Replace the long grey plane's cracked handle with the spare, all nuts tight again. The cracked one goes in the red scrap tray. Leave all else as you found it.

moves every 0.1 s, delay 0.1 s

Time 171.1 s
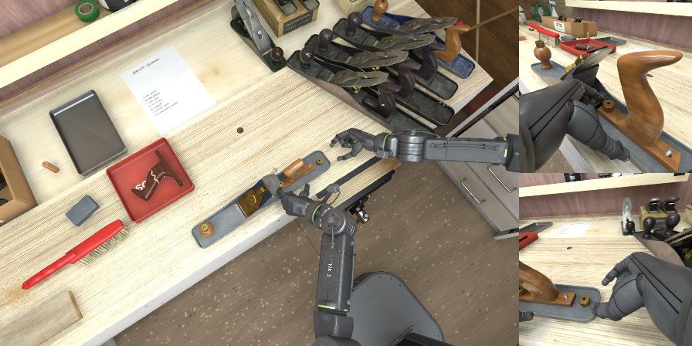C572 R557727340435571473461500592019t513518604i513561606m505537562r491533556l482532550e664676312 L524736315496571570600500506053t513507604i515418606m506463562r491466555l482467550e543698211

L507500506i499500500
L503500511i499497499
L501500511i499498499
L501499511
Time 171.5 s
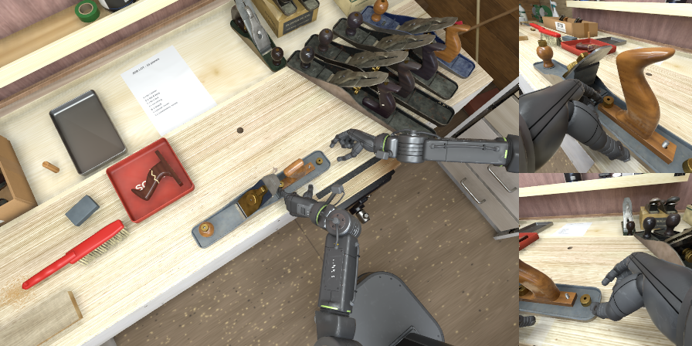C572 R556727340435571473461500592019t513518604i513561606m505537562r491533556l482532550e664675311 L526736315496571570600500506055t513507604i511414605m506463562r491466555l482467550e544698211

L500499512i502502501
L497499514i503505502
L494499508i504507503
L490499494i503509503
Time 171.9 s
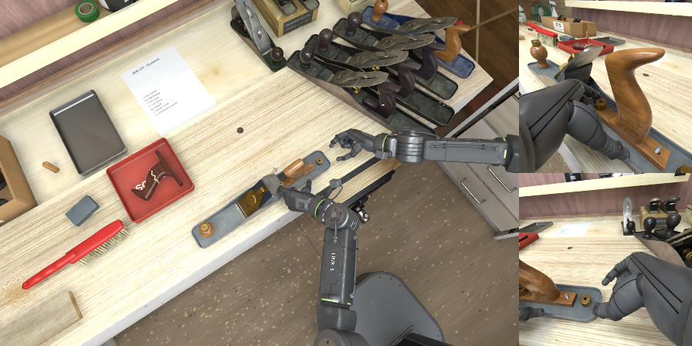C572 R556727340435571473461500592019t513518604i513561606m505537562r491533556l482532550e664675311 L525736319496571570600500506057t513507604i511410603m506463562r491466555l482467550e545697214

L493499481i502508503
L503499475i500506502e491505479
L510499482
L511499495i499499499
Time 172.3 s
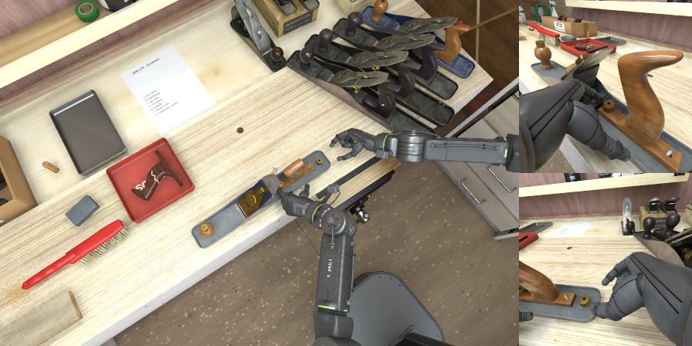C572 R557727340435571473461500592019t513518604i513561606m505537562r491533556l482532550e664675311 L524736315496571570600500506053t513507604i514418606m506463562r491466555l482467550e543698211

L507500506i499496499
L503500511
L501499511i500497499
L501499511i501499500
